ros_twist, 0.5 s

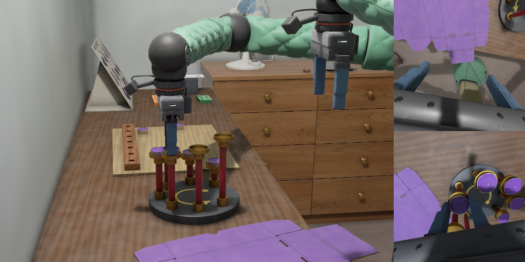R 810 116 174, 0 0 -100, 7 -100 0, 36. L 517 293 324, 0 0 -100, 0 -100 0, 110. Base. Camera 843 1270 548, -8 -96 -28, -100 8 0

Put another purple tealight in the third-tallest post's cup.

right_twist: {linear: {x: 0.000, y: 0.000, z: -0.004}, angular: {x: 0.00, y: 0.00, z: 0.00}}
right_gripper: {position: 0.056}
left_twist: {linear: {x: 0.000, y: 0.000, z: 0.000}, angular: {x: 0.00, y: 0.00, z: 0.00}}
left_gripper: {position: 0.110}
cmd_vel: {linear: {x: 0.000, y: 0.000}, angular: {z: 0.000}}
